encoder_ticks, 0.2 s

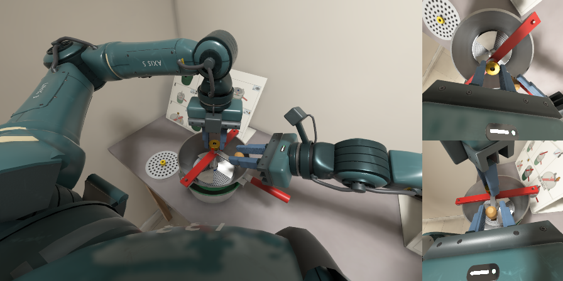R joints 97 34 -104 126 -109 17 20, 341 91 192, 7 88 -47, 100 -7 1, 31. L joints 99 48 -83 126 -78 98 -80, 348 159 192, 1 1 -100, 35 -93 0, 29. Torso joints 425. Base. Camera 101 38 476, 63 33 -70, 47 -88 0
3157,2436,863,3487,802,2244,2278,31,3172,2593,1103,3477,1160,3158,1133,29,425,0,0,2048

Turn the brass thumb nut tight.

3158,2436,862,3487,805,2243,2276,31,3141,2587,1129,3475,1150,3173,785,0,425,0,0,2048
